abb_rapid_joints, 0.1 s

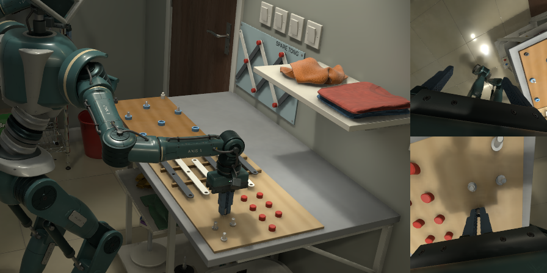R joints 117 123 -112 88 76 -90 83, 159 -674 29, 0 0 -100, -91 42 0, 8. L joints 116 81 -89 120 -72 111 -113, 331 358 253, 0 0 -100, 42 -91 0, 110. Torso joints 324. Base. Camera -916 -1443 862, 71 57 -42, 65 -76 7
T_ROB_R: MoveAbsJ [116.8,123.2,-112.5,88.3,75.6,-90.0,82.8], vmax, fine, tool0;
T_ROB_R: g_MoveTo 8.5;
T_ROB_L: MoveAbsJ [116.0,80.9,-88.9,120.0,-72.4,110.7,-112.6], vmax, fine, tool0;
T_ROB_L: g_MoveTo 110.0;
Set_torso [323.5];
Set_base [0.0,0.0,0.0];

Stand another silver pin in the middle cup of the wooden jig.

T_ROB_R: MoveAbsJ [115.9,123.1,-109.8,89.3,76.0,-92.1,83.2], vmax, fine, tool0;
T_ROB_R: g_MoveTo 0.5;
T_ROB_L: MoveAbsJ [115.9,80.9,-88.9,120.0,-72.4,110.7,-112.7], vmax, fine, tool0;
